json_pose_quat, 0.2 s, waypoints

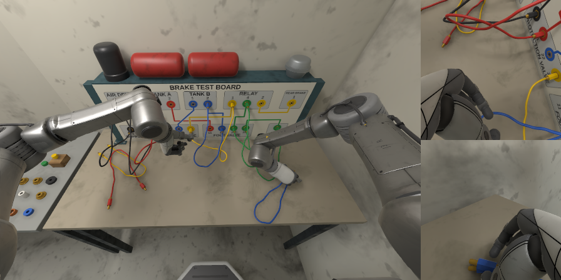R 536 -385 29, 40 -53 -75, -80 -61 0, 11, tips 17 31 122, 18 70 123, 7 47 80, -11 43 71. L 555 80 240, 43 -70 -56, 1 -62 78, 7, tips 17 -34 123, 18 -68 124, 7 -47 80, -10 -43 72. Base. Head -1 47. Camera 137 -1 704, 68 -1 -74, -1 -100 0
{"right": {"position": [0.536, -0.385, 0.029], "rotation": [0.157, 0.838, -0.415, 0.317], "gripper": 0.011, "thumb": [0.017, 0.031, 0.122], "index": [0.018, 0.070, 0.123], "middle": [0.007, 0.047, 0.080], "ring": [-0.011, 0.043, 0.071]}, "left": {"position": [0.555, 0.080, 0.240], "rotation": [0.424, 0.878, 0.101, 0.198], "gripper": 0.007, "thumb": [0.017, -0.034, 0.123], "index": [0.018, -0.068, 0.124], "middle": [0.007, -0.047, 0.080], "ring": [-0.010, -0.043, 0.072]}, "base": [0.000, 0.000, 0.000], "head": [-0.011, 0.821]}

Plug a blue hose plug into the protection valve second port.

{"right": {"position": [0.536, -0.386, 0.019], "rotation": [0.156, 0.838, -0.415, 0.318], "middle": [0.007, 0.047, 0.079]}, "left": {"position": [0.554, 0.080, 0.240], "thumb": [0.017, -0.034, 0.122], "index": [0.018, -0.067, 0.124], "middle": [0.006, -0.048, 0.080]}}
